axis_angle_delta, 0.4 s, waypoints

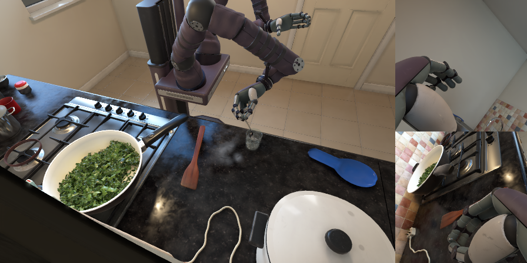R 423 -460 1063, 14 -95 -27, -94 -4 -34, 0, tips 15 36 139, 23 47 140, 6 47 140, -9 36 58, -23 35 52. L 509 67 1179, 46 -88 9, -79 -46 -41, 114, tips 15 24 137, 21 -109 141, 4 -109 141, -13 -110 136, -28 -111 118. Camera 508 -1010 1587, -30 60 -74, 92 38 -7

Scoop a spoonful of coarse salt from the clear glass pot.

right position: 0.0 -0.2 -0.5; rotation: 0.07 0.90 0.42 6.4; thumb: 0.1 1.8 -0.7; index: -0.2 -0.9 -0.4; middle: -0.1 -0.9 -0.5; ring: 0.0 0.0 0.0; little: 0.0 0.1 -0.1
left position: -0.1 0.0 0.0; rotation: -0.18 -0.98 -0.09 0.1
